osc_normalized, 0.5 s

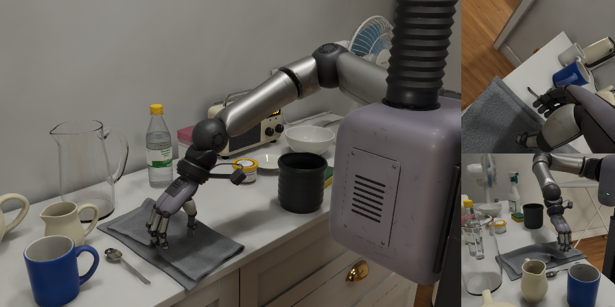R 402 123 53, 0 -4 -100, 5 100 -4, 43, tips 13 12 105, 18 67 105, 3 68 105, -10 69 102. Camera -201 529 516, 69 -62 -38, -67 -74 0

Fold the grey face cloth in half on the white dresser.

[-0.007, 0.005, -0.009, -0.002, 0.003, 0.037, -0.08, 0.000, 0.000, 0.000, 0.000, 0.000, 0.000, 0.000, 0.000, 0.000, 0.000, 0.000, 0.000]
